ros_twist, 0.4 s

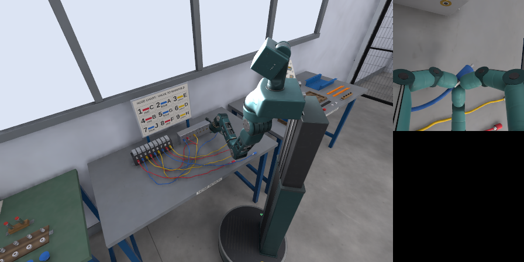R 326 -455 74, -8 -59 -80, -91 -29 30, 7, tips 0 -11 136, 10 6 134, -10 6 136. Base. Camera 143 743 1030, 23 -75 -62, -97 -23 -8

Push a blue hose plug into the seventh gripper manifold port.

twist: {linear: {x: 0.050, y: 0.030, z: 0.014}, angular: {x: -0.05, y: -0.01, z: 0.70}}
gripper: {position: 0.000}
thumb: {thumb_x: 0.000, thumb_y: 0.003, thumb_z: 0.001}
index: {index_x: 0.000, index_y: 0.000, index_z: 0.000}
middle: {middle_x: 0.002, middle_y: 0.000, middle_z: 0.001}
cmd_vel: {linear: {x: 0.000, y: 0.000}, angular: {z: 0.000}}
